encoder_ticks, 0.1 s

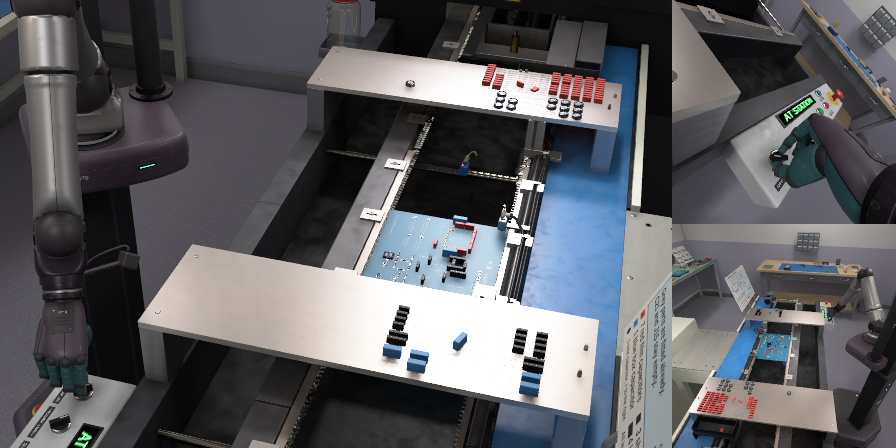R joints 15 43 -1 106 -7 -6 8, 577 -129 149, 0 0 -100, 96 -27 0, 5, tips 15 32 124, 16 60 125, 6 44 74, -10 40 66, -21 39 60. Torso joints 745. Base. Camera 1718 -207 1196, -76 33 -57, 39 92 1
2214,2539,2032,3256,1972,1975,2134,5,15,32,124,16,60,125,6,44,74,-10,40,66,-21,39,60,745,0,0,2048

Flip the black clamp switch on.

2214,2539,2032,3256,1972,1975,2134,0,15,36,124,15,57,125,6,44,74,-10,40,66,-21,39,59,745,0,0,2048
